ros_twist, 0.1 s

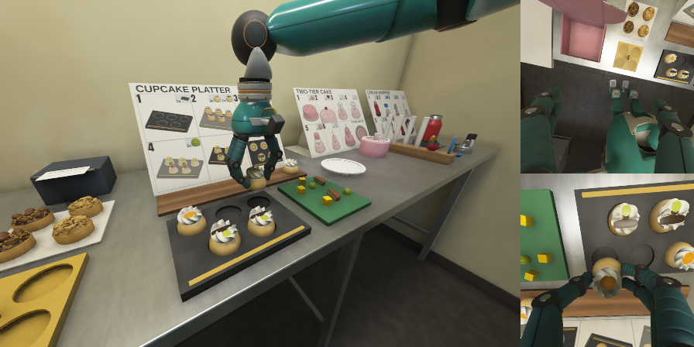R 443 -262 79, 0 1 -100, 15 99 1, 36, tips 0 -27 145, 12 26 146, -12 26 147. L 382 215 412, -1 -1 -100, 0 -100 1, 126, tips 0 75 145, 12 -74 147, -12 -74 147. Base. Head -39 24. Camera 179 -59 234, 71 -58 -41, -63 -77 0

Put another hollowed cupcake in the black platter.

right_twist: {linear: {x: -0.016, y: -0.003, z: -0.004}, angular: {x: 0.00, y: 0.00, z: 0.02}}
right_gripper: {position: 0.022}
right_thumb: {thumb_x: 0.000, thumb_y: 0.000, thumb_z: 0.000}
right_index: {index_x: 0.000, index_y: 0.000, index_z: 0.000}
right_middle: {middle_x: 0.000, middle_y: 0.000, middle_z: 0.000}
left_twist: {linear: {x: 0.000, y: 0.000, z: 0.000}, angular: {x: 0.00, y: 0.00, z: 0.00}}
left_gripper: {position: 0.126}
left_thumb: {thumb_x: 0.000, thumb_y: 0.000, thumb_z: 0.000}
left_index: {index_x: 0.000, index_y: 0.000, index_z: 0.000}
left_middle: {middle_x: 0.000, middle_y: 0.000, middle_z: 0.000}
cmd_vel: {linear: {x: 0.000, y: 0.000}, angular: {z: 0.00}}
head: {pan: 0.00, tilt: 0.00}
